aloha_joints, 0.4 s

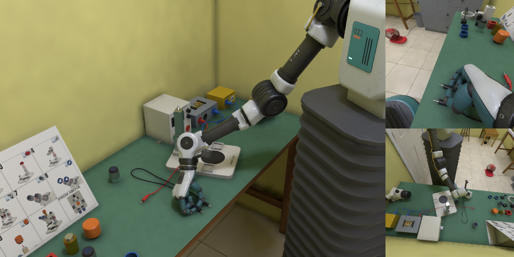R joints 21 16 41 -121 61 134, 455 -177 718, -33 37 -87, 90 40 -17, 1, tips 18 34 106, 19 56 107, 6 44 71, -10 40 63, -21 40 56. Torso joints 419. Base. Camera 757 680 1570, -28 -81 -51, -94 35 -4
[0.362, 0.280, 0.722, -2.114, 1.058, 2.337, 0.01, 0.018, 0.034, 0.106, 0.019, 0.056, 0.107, 0.006, 0.044, 0.071, -0.010, 0.040, 0.063, -0.021, 0.040, 0.056, 0.419, 0.000, 0.000, 0.000]

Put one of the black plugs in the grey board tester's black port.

[0.285, 0.306, 0.866, -2.037, 1.058, 2.336, 0.00, 0.019, 0.043, 0.101, 0.020, 0.048, 0.103, 0.006, 0.044, 0.066, -0.010, 0.040, 0.059, -0.021, 0.040, 0.053, 0.418, 0.000, 0.000, 0.000]
